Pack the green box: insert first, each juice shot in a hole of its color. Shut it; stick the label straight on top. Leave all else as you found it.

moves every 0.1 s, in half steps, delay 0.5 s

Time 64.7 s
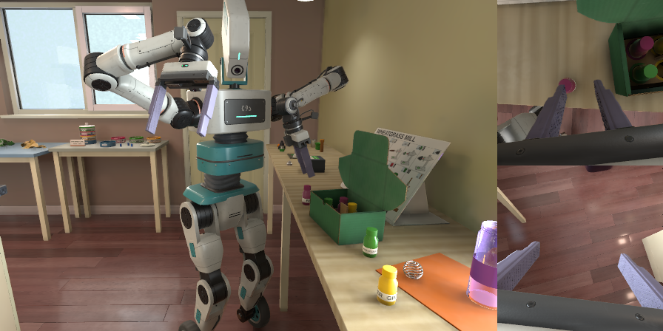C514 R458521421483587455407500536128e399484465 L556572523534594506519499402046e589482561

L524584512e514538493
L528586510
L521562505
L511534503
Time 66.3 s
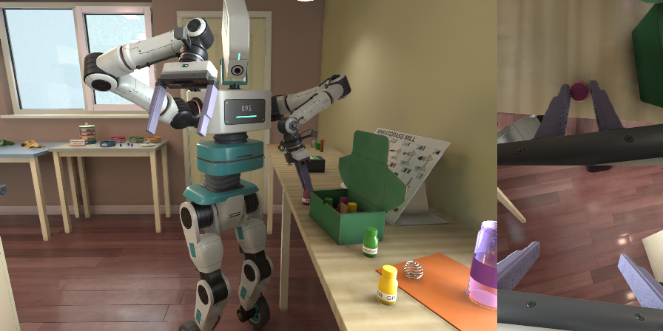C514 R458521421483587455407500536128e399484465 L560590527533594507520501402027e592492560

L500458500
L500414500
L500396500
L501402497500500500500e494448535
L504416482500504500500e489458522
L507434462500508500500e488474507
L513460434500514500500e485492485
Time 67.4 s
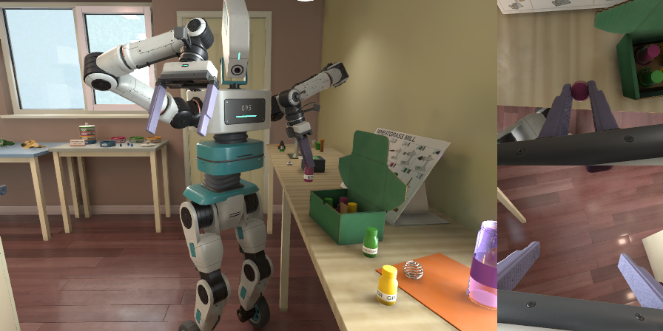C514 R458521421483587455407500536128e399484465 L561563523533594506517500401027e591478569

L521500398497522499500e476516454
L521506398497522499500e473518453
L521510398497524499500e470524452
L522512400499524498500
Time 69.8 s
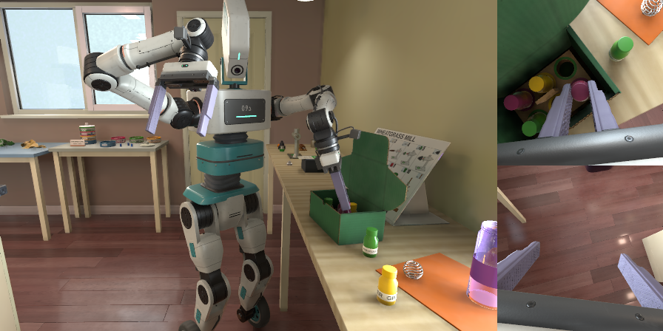C514 R458521421483587455407500536128e399484465 L574582458532594489468500405027e572503536

hold
L500500500
L500500500500500500513
hold
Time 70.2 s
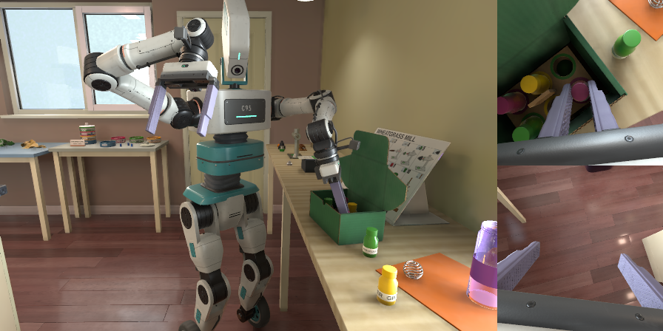C514 R458521421483587455407500536128e399484465 L574588457532594489468500405027e572507535

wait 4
L498480501
L494444501
L490424512
L486432530e517448523
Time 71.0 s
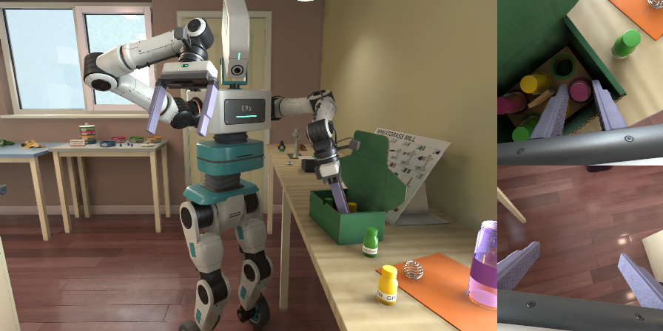C514 R458521421483587455407500536128e399484465 L574588457532594489468500405040e572507535

L486450550e528446535
L484468572
L483478584
L482482586
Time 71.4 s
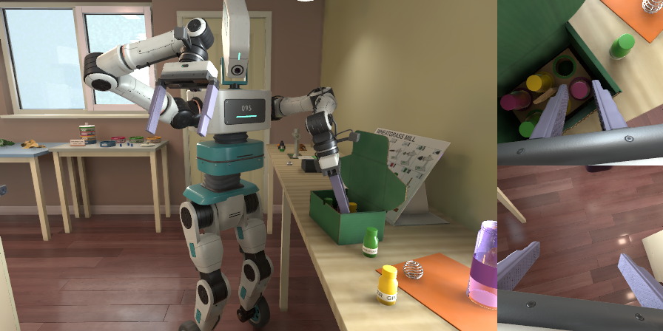C514 R458521421483587455407500536128e399484465 L573581458532594489468500405040e572504536

L480482587
L480482587
L486486568e521476539
L494494532
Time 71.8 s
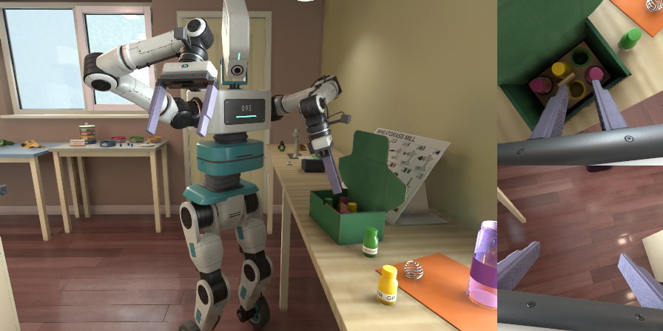C514 R458521421483587455407500536128e399484465 L570570473533594489468500405040e580491546

hold
hold
hold
L498500501 B501500497
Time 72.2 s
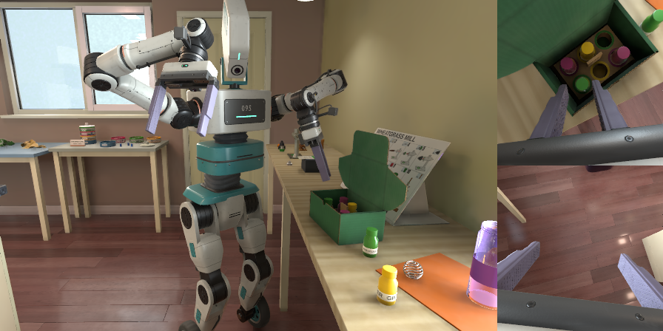C514 R458521421483587455407500536128e399484465 L566566490533594488468499405040e587486556

B504500489
B507500476
R499502498 B511500464
R497500499 L499500498 B514499453
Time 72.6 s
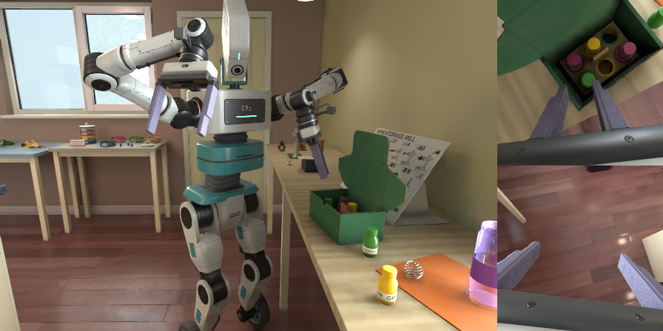C514 R458521421483587455407500536128e399484465 L566566491532594489468500405040e587485557

R497500499 L499500498 B517499443
L499500498500502500500 B519499435
L499500498 B521499429
R498500501 B522498426
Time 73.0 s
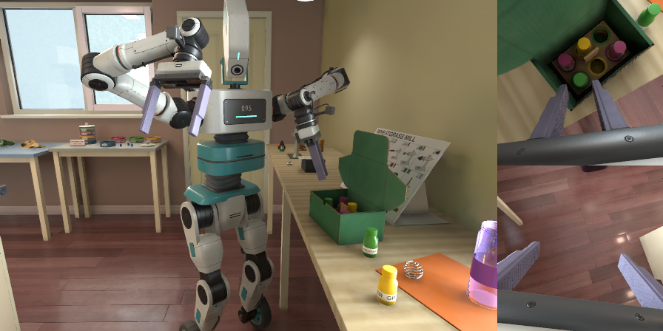C514 R452521421480587455409500541128e397484467 L563566485532594488464500407040e588485552

L497500499 B523498424
B522498424
B521499426
B520499431
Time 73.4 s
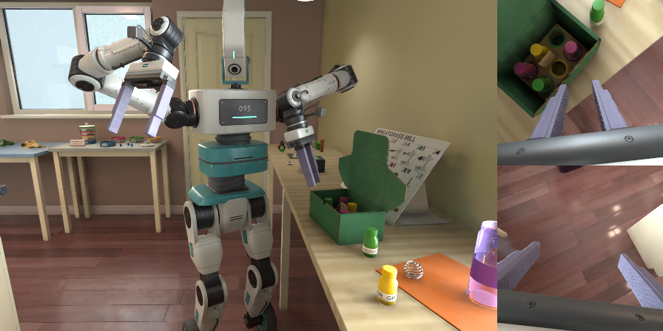C514 R426521421472587460419500559128e380484479 L548566461528594481445500417040e585485520

B519499438
R502500499 L502500499 B516499446
B513499456
B509500468
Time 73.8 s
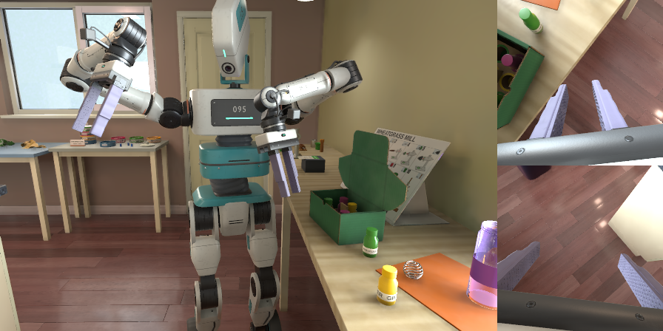C514 R398521429464587468435500576128e366485495 L525566440523594475427500432040e575485488

L503500501 B506500480
R502500499
R504500498 L503500501 B505500499
B512500501
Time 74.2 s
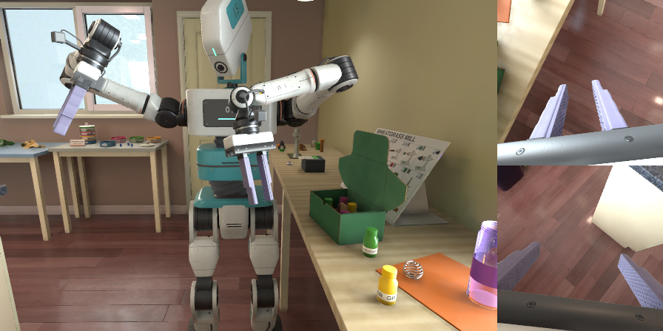C514 R379521438459587475448500586128e359484509 L506566427519594472417500445040e564485466

R501500497 L501500497500498500500 B522500500
L500502496 B531500500
L499502498 B540500500
B547500500
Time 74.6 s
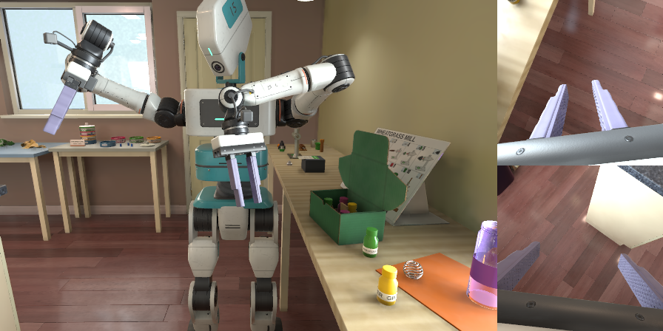C514 R375521440458587476451500587128e357484512 L502566425518594471415500448040e561485462

B553500500
B559500500
B563500500
B566500500
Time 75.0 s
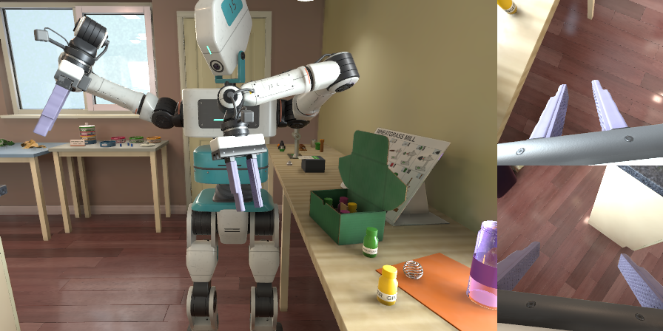C514 R375521427458587476451500587128e357484498 L502566412518594471415500447040e561485449

B568500500
B569500500
B569500501
B568500501
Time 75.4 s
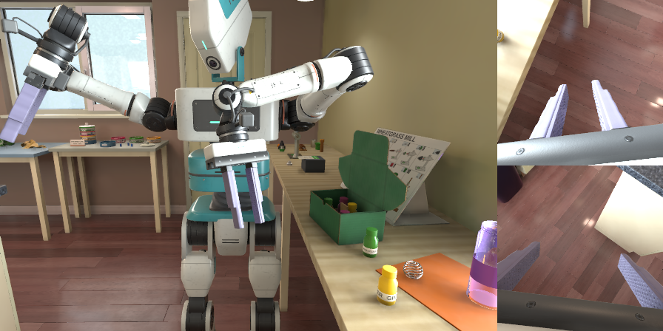C514 R375521402458587476451500587128e357484473 L502566387518594471415500447040e560485424

B565500500
B560500500
B555500500
B549500500
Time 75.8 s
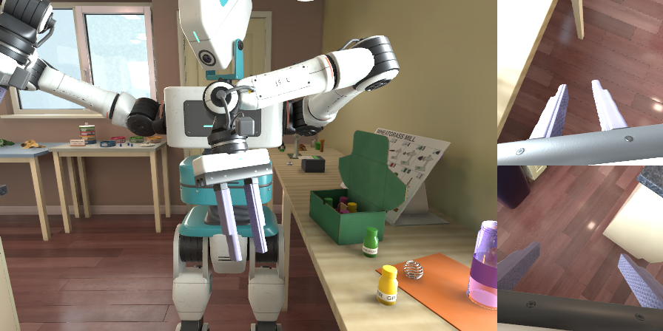C514 R374521371458587476451500587128e357484443 L501566357518594471415500447040e560485394

B542500500
B534500500
B526500500
B518500500
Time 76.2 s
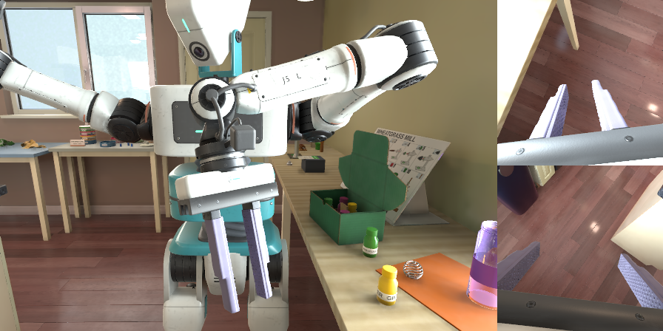C514 R374521344458587476451500587128e356484416 L501566330518594471415500447040e560485367

B509500500
B501500502
B498500507
B497500514
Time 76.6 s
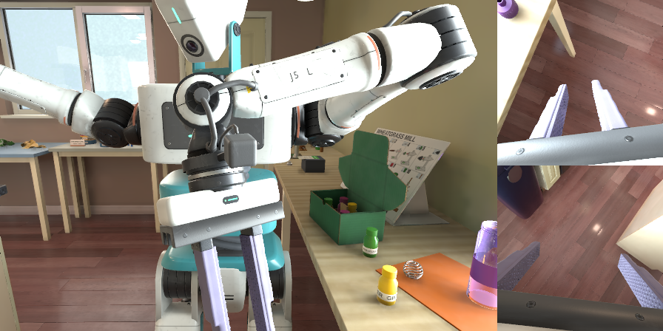C514 R374522330458587476451500587128e356484403 L501566315518594471415500447040e560485354

B496500521
R501500497 B495500527
B494500533
R502500499 L503500501 B493500539
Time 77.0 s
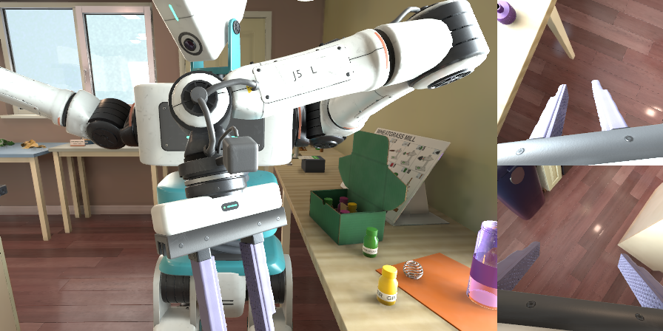C514 R375521326458587476450500587128e356484397 L502566313519594471416500446040e560485350

B491500545
B490499551
B489499556
B489499560
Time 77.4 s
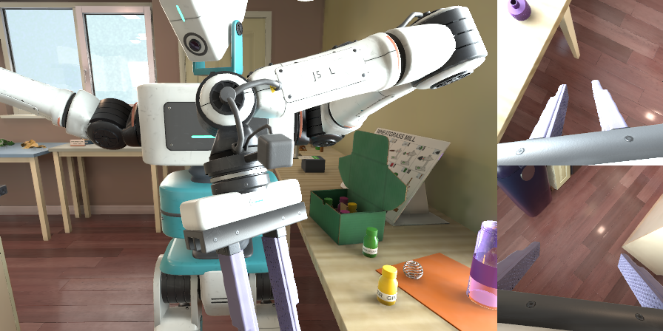C514 R382521321460587473445500583128e358484392 L510566316520594473419500441040e564485356

R502500499 B488499564
B487499569
B486500573
L501498502 B485499576
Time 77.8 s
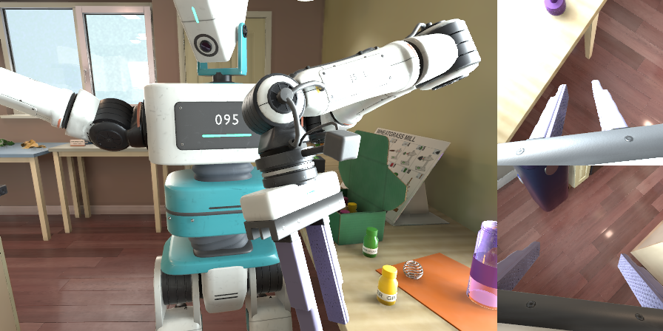C514 R401521310465587467432500573128e367484375 L528566326525594476430500428040e577485376

B484499578
B484499581
B484499582
B484499583
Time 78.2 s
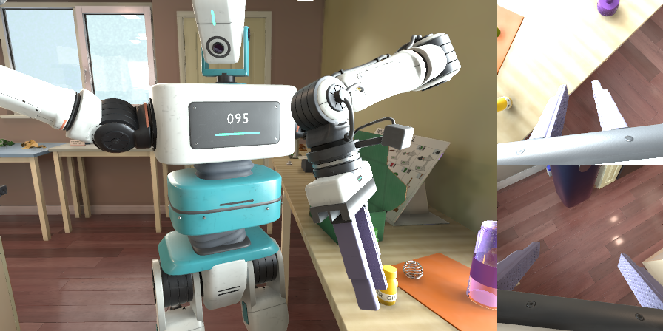C514 R428521301472587460418500558128e382484358 L549566343529594482447500415040e586485402

R500500500 B484499584
L500500500 B484498585
B483498585
R500500500 B484499583
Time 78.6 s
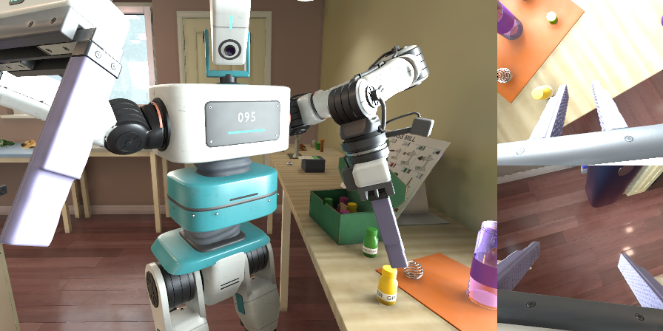C514 R461521298482587455407500536128e402484342 L568566369532594489469500405040e589485435

B484499582
B485499580
B485499578
B485499574
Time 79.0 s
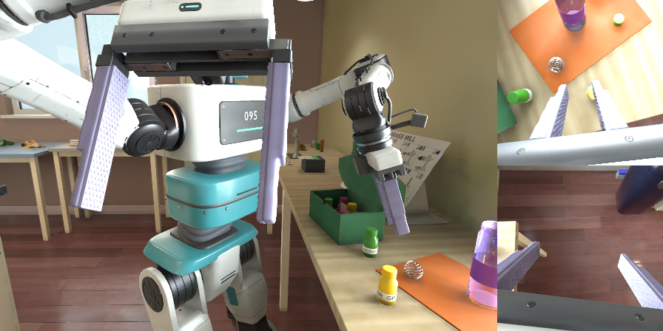C514 R495521304495587452401500511128e427484331 L581566399534594498494500400040e584485469

B486499571
B487499568
R499500498 B488499564
B489499559
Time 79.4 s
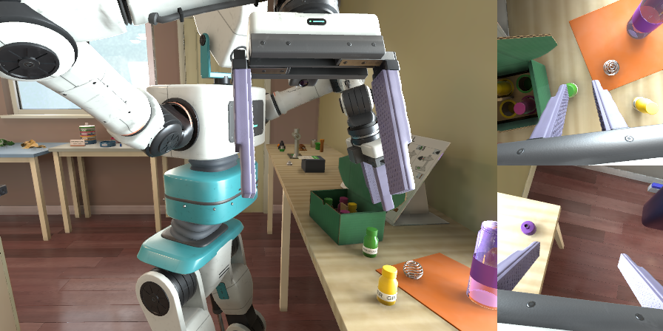C514 R525521318506587452401500487128e453484327 L585566431533594506518500402040e572485499

L499500498 B490500554
B490500548
B491500543
B493500537
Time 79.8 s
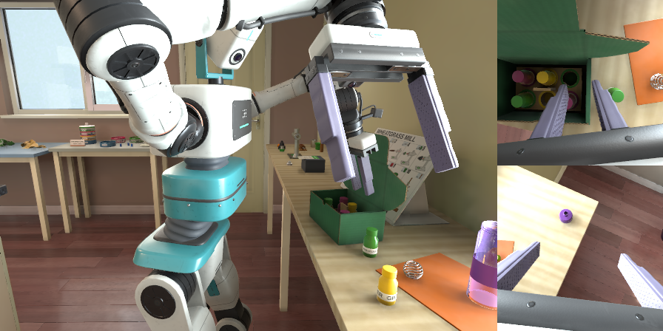C514 R548521334516587454406500466128e474484329 L582566457531594513538500408040e555485522

R499500498 B494500531
B495500525
B496500519
R499500498 L499500498 B498500512
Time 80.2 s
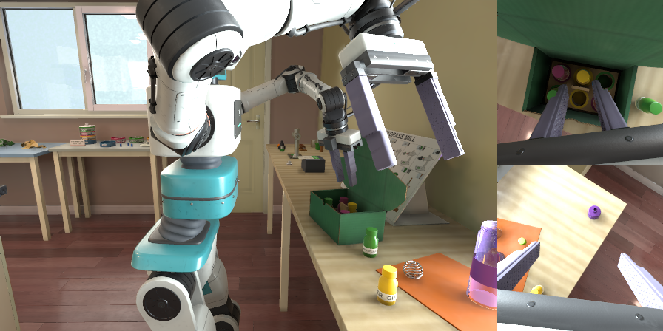C514 R561521349523587457412500452128e490484333 L577566476529594518552500415040e541485535

R499502498 L501500497
hold
hold
hold
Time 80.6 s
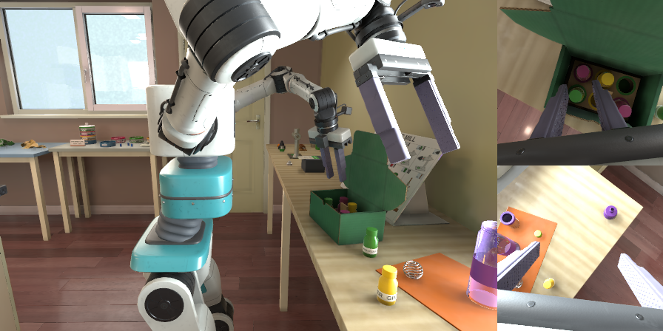C514 R567521358527587459416500446128e497484336 L573566486528594520559500419040e532485542

hold
hold
R504530512512508501460 L495494534500514504500
R506558524526518502460 L489488569499528507500
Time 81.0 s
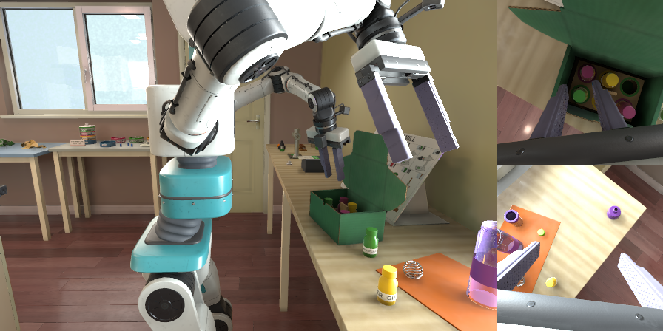C514 R568521358527587460417500445128e498484336 L573566486527594520559500419040e532485542

R508568532530522502460 L487486586497532508500
R508566532529522503500 L486486584499532507500
R507568530530520505460 L487486582500532509500e445508585
R507568530530520505460 L487486582500532509500e442510578
R507566530528522506466 L487486582499532507500e439516573
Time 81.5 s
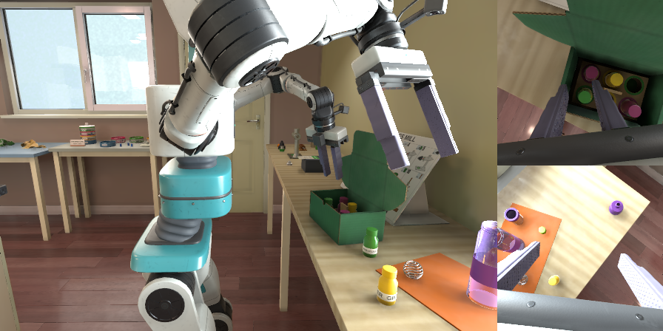C514 R568526360525590464414503449128e498485335 L572565491527595519553501415040e531485545

R507564530526522507500 L487486582498532505500e436520568
R507564530527522508500 L487486583500532504500
R507566530527524508500 L487486583500532504500
R507566530526524511500 L487486582500534504500
